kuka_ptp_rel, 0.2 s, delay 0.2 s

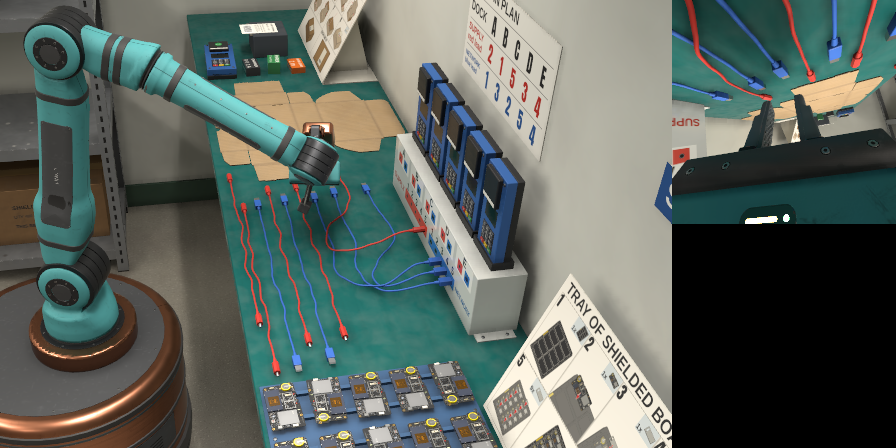R joints 21 2 116 49 77 -116, 636 -40 69, 16 72 -67, -98 22 0, 27. Base. Camera 305 -1656 1098, 19 80 -57, 98 -21 3

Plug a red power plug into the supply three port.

PTP_REL {A1 -1.67, A2 0.03, A3 0.28, A4 -0.71, A5 1.47, A6 -1.39}
